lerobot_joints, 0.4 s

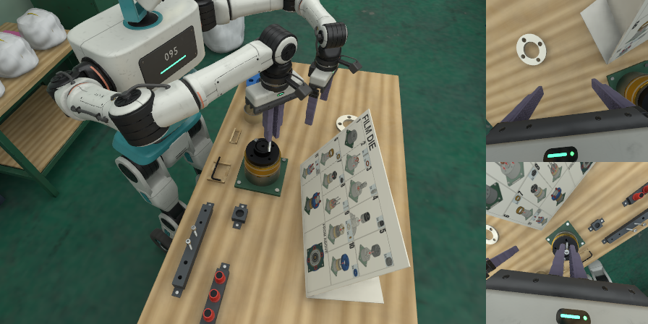R joints 108 7 -89 76 -74 97 -84, 465 12 232, 0 0 -100, -44 -90 0, 12. L joints 93 53 -88 97 -88 94 -130, 480 281 128, 0 0 -100, 9 -100 0, 124. Torso joints 387. Base. Camera 734 -472 824, -37 49 -79, 82 58 -3
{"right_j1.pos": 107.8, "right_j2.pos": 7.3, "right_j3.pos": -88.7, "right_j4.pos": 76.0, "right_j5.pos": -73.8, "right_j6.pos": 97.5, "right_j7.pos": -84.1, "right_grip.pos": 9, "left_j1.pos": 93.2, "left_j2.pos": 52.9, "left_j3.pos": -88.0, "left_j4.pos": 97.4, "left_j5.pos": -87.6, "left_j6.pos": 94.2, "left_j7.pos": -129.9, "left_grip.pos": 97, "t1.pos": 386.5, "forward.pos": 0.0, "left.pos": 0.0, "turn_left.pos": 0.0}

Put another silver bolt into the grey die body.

{"right_j1.pos": 106.9, "right_j2.pos": 7.8, "right_j3.pos": -89.1, "right_j4.pos": 77.0, "right_j5.pos": -74.3, "right_j6.pos": 96.5, "right_j7.pos": -83.6, "right_grip.pos": 0, "left_j1.pos": 93.2, "left_j2.pos": 53.0, "left_j3.pos": -88.0, "left_j4.pos": 97.4, "left_j5.pos": -87.6, "left_j6.pos": 94.2, "left_j7.pos": -130.0, "left_grip.pos": 97, "t1.pos": 386.6, "forward.pos": 0.0, "left.pos": 0.0, "turn_left.pos": 0.0}
